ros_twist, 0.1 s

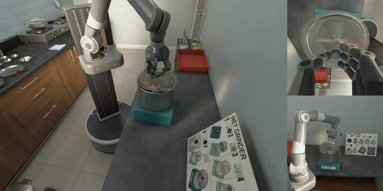R 524 215 305, -17 16 -97, -70 -72 0, 26, tips 0 -24 176, 30 22 178, 0 26 179, -30 20 177. Base. Camera 1068 -176 727, -66 36 -66, 50 86 -3

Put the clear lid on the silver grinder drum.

twist: {linear: {x: 0.000, y: 0.000, z: 0.000}, angular: {x: 0.00, y: 0.00, z: 0.00}}
gripper: {position: 0.011}
thumb: {thumb_x: 0.000, thumb_y: 0.000, thumb_z: 0.000}
index: {index_x: 0.000, index_y: 0.000, index_z: 0.000}
middle: {middle_x: 0.000, middle_y: -0.009, middle_z: -0.002}
ring: {ring_x: 0.000, ring_y: 0.000, ring_z: 0.000}
cmd_vel: {linear: {x: 0.000, y: 0.000}, angular: {z: 0.00}}
